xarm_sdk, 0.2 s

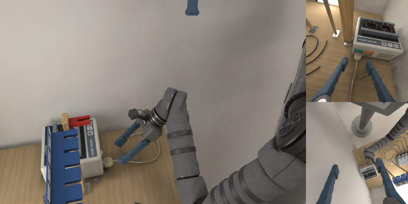R 416 0 546, 0 0 -100, -45 89 0, 124. L 533 215 83, 52 46 -72, 66 -75 0, 62. Camera 137 761 883, 34 -67 -66, -89 -46 0
right.set_servo_cartesian([415.9, -0.3, 546.3, 180.0, 0.1, -153.0])
right.set_gripper_position(850)
left.set_servo_cartesian([533.3, 215.5, 82.8, 179.7, -44.0, 41.4])
left.set_gripper_position(424)

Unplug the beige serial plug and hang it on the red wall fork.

right.set_servo_cartesian([416.0, -0.2, 546.3, 180.0, 0.1, -153.0])
left.set_servo_cartesian([548.8, 226.8, 62.8, 179.7, -44.0, 41.4])
